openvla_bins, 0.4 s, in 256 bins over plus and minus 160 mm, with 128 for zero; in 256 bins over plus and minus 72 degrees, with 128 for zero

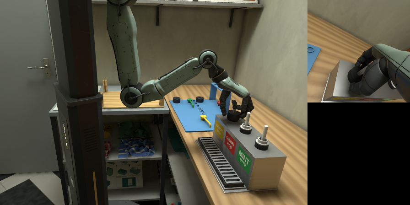R 340 44 905, 2 93 36, 97 7 -23, 52, tips 20 20 149, 31 91 151, 8 91 150, -13 49 80. Base. Camera 533, 3 -93 -37

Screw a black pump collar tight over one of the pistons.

128 128 128 127 154 138 72 128 130 127 128 126 128 128 127 128 128 128 128 128 128 128
